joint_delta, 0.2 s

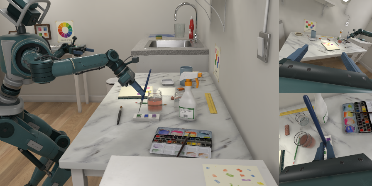R joints 63 91 -62 110 -120 64 53, 476 -520 132, 58 -29 -77, -45 -89 0, 9. L joints -1 46 28 108 -60 69 -54, 438 326 206, 55 -83 -7, -84 -55 1, 110. Torso joints 261. Base. Camera -7 -1590 507, 38 87 -31, 91 -41 -3

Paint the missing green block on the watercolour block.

R491503492502492487508491 L500500500500500500500500 B500500500
